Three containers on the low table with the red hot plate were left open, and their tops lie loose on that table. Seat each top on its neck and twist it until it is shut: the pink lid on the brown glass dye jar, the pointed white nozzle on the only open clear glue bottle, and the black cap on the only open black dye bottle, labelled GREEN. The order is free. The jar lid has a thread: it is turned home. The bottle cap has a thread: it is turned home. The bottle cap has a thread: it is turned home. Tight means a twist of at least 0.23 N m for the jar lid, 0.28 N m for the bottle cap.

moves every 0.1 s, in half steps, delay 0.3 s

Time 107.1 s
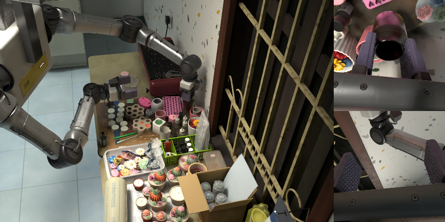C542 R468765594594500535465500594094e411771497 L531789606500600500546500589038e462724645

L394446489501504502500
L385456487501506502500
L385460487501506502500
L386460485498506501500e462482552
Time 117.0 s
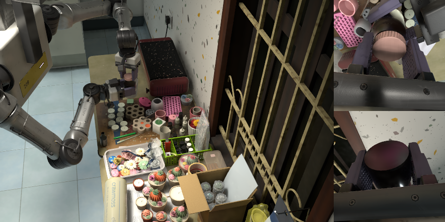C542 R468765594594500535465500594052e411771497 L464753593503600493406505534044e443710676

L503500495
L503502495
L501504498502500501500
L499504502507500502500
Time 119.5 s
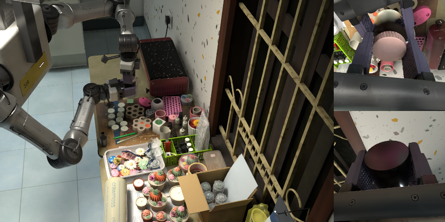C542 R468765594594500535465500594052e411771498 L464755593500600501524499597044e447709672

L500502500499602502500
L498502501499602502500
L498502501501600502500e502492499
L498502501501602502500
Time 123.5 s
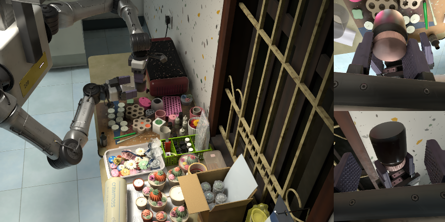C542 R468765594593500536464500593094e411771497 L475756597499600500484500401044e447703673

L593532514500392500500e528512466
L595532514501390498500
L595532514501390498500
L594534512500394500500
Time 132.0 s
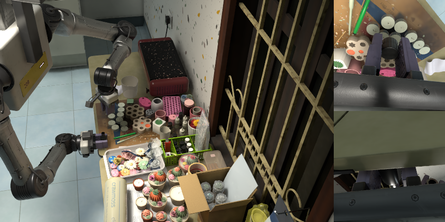C542 R441808551599500515485500599028e384781468 L441783567500600500431500573022e453735651

L494518477
L499506496
hold
hold
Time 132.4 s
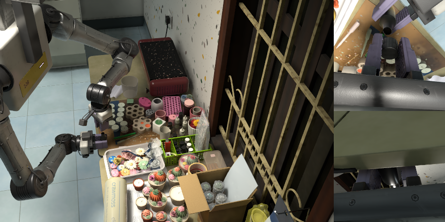C542 R441808551599500515485500599028e384781468 L437789551500600501429499570022e456744631

L501510502489500499500
L501520504481500497500
L500524506481500497500
L500524506485500498500
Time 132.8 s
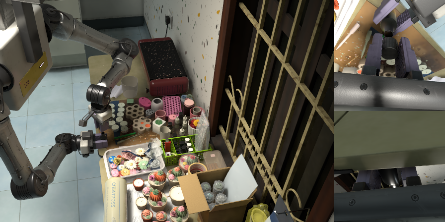C542 R441808551599500515485500599028e384781468 L437789551500600499429501570022e456745630

L501520502
L501516498
L502508493
L502502493
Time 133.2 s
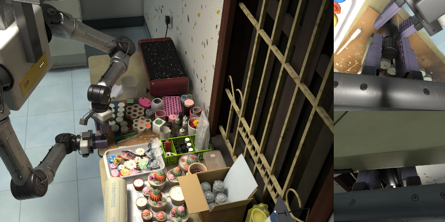C542 R441808552599500515485500599028e384781468 L437795552502599487429511570022e452747638

L500504492
L500504492
L500502494
L500502494
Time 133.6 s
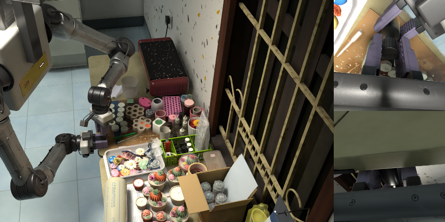C542 R441808551599500515485500599028e384781468 L438796551502599487429511570022e451748638

L501502498506500500500
L500504500513500503500
L501504502517500502500
L499504504517500502500
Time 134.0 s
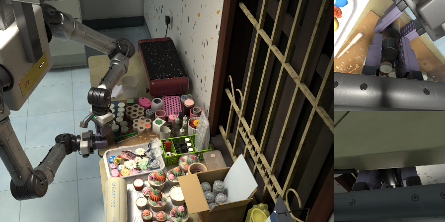C542 R441808551599500515485499599028e384781468 L438796550502599487429510570022e451749637

Le508494485
L501500502504500501500
hold
hold
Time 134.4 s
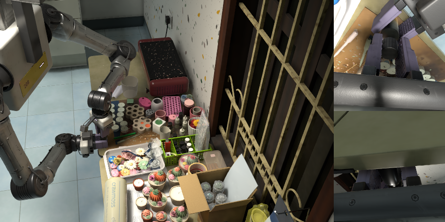C542 R441808551599500515485500599028e384781468 L437798551500600499429501570022e453749632

L500504500
L500510500
L498510501
L498508501500502500500
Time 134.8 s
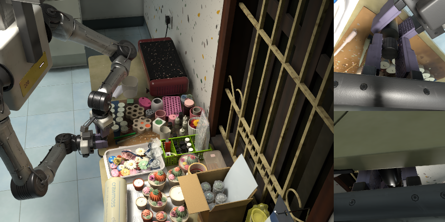C542 R441808552599500515485500599028e384781468 L438797551500600500429500570022e454748631

L501504502500522500500
L501504502500546500500
L501504502500572500500
L501504502502594499500e530462488
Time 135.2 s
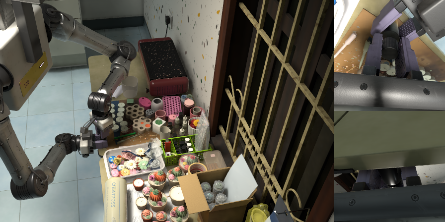C542 R441808551599500515485500599028e384781468 L437799551500600500431500572022e453749631

L501504502502604499500
L501504502502604499500
L501504502500604500500e526458483
L501504502500606500500
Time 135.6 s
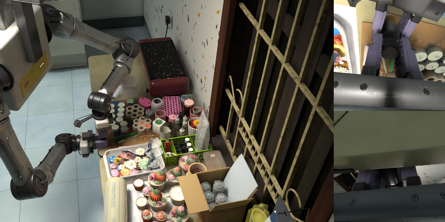C542 R441808552599500515485500599028e384781468 L437799551500600500481500598022e458743630

L501504502502606499500
L501504502502606499500e524456475
L501504502502606499500
L501504502502604499500
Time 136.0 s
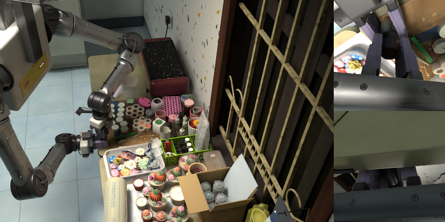C542 R441808552599500515485500599028e384781468 L437799551500600499556501583022e463734627

L499504502500604500500e519456472
L499504502500606500500
L501504502502606499500
L501504502502606499500
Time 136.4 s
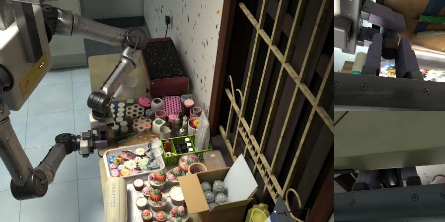C542 R441808552599500515485500599028e384781468 L437799551500600500598500520022e468725622

L501504502500606500500e513452465
L501504502500606500500
L501504502502606499500e505480480
L501504502502606499500e499504498
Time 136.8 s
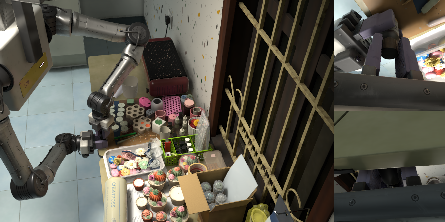C542 R441808552599500515485500599028e384781468 L437799551500600500589500454022e472716615

L499504502500604500500e500502500
L499504502500606500500e499500498
L499504502500606500500e499506502
L499504502500604500500e500500500
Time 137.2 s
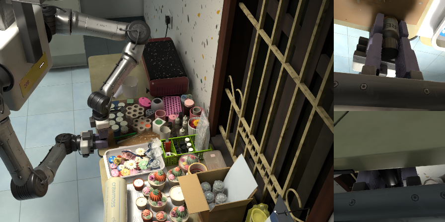C542 R441808551599500515485500599028e384781468 L438800551500600500521500402022e473711611

L499504502500594500500e499502498
L499504502502584499500e500498494
L501504502502572499500e499508502
L501504502500562500500
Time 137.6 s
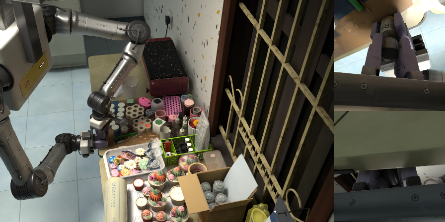C542 R441808551599500515485500599028e384781468 L438800551500600500448500415022e473710611

L501504502500542500500
L501504502502526499500
L501504502502518499500
L501504502500514500500e499506502
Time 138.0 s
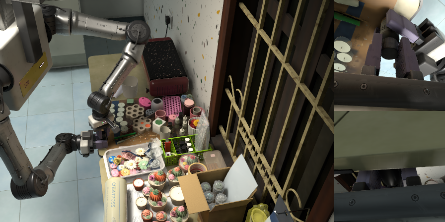C542 R441808551599500514486500599028e384781469 L437800551500600499415500447023e473710611

L501504502500514500500
L501504502502514499500e499508504
L501504502502512499500
L501504502500510500500
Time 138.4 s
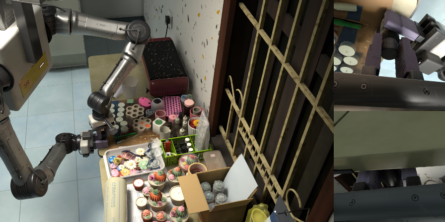C542 R441808551599500514486500599028e384781469 L437800551500600500410499456023e473710610

Le499504504
L501504502500506500500
L501504502502508499500e499506504
hold
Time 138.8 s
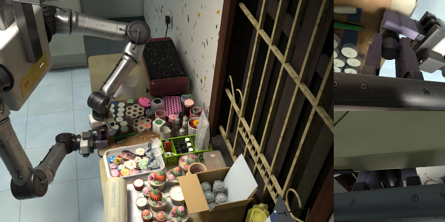C542 R441808551599500514486500599028e384781469 L437800551500600500408499461023e473710611

hold
hold
L500500500500500500500
hold
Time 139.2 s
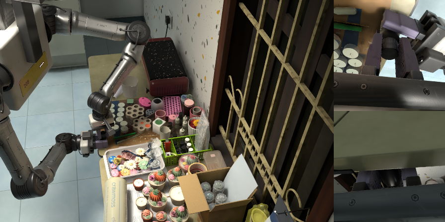C542 R441808551599500514486500599028e384781469 L437800551500600500407500463022e473711611

R498500501500498500500
hold
L500500500500500500500
hold
hold
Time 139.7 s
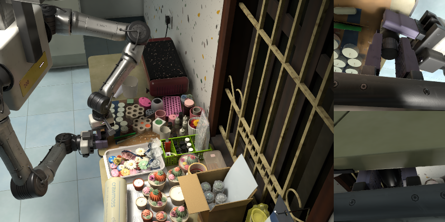C542 R441808551599500514486500599028e384781469 L437800551499600500407500463022e473712612

hold
L500500500500502500510
R500500500
hold
L500500500500500500500
hold
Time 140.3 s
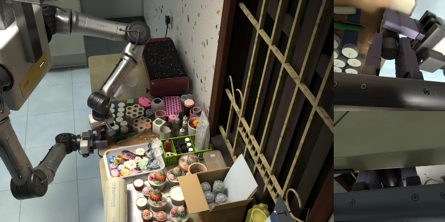C542 R441808551599500514486500599028e384781469 L437800551499600500407500463022e473712611

hold
R500500500500500500520 L500496500500502500500
L501484502499506498500
R500500500500500500530 L501466504
L503446503
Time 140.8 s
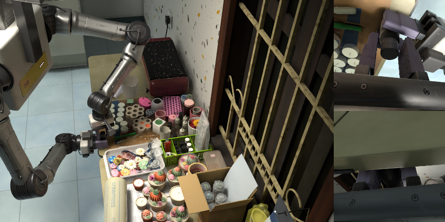C542 R441808551599500515485500599028e384781469 L437800551499600500407500462032e473712611

L502430506500500500512
L505424517
R498500501 L508424531501500502529
R485500500 L511430543
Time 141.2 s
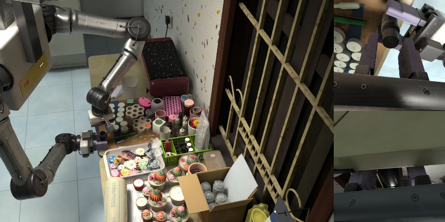C542 R441808551599500515485500599048e384781469 L437793551500600500406500465032e473706613

R468500498 L512438546500500500538
R448500493 L510454539
R437498490500500500507 L507470525
R434492487e469502484 L503484512
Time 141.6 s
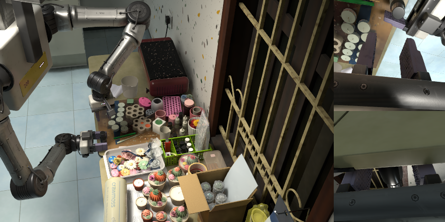C542 R440808551599500515485500599058e384781468 L439776557500600500406500465041e473693622

R439486487500500500512e473500483
R454484492e477500485
R468486496
R485492498
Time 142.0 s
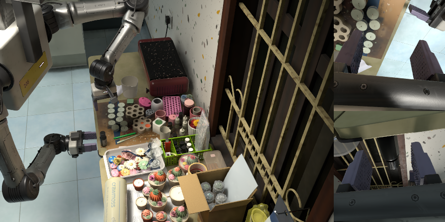C542 R429808550599500515485500599058e377782465 L441769563500600500406500465071e471686630

R496498499
hold
hold
hold
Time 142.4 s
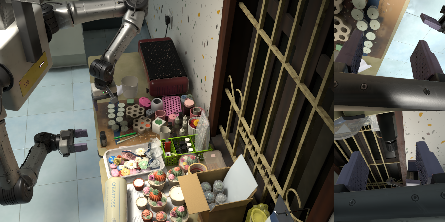C542 R420805548599500515485500599070e373782463 L441769563500600500406500465070e471686630

hold
hold
hold
hold
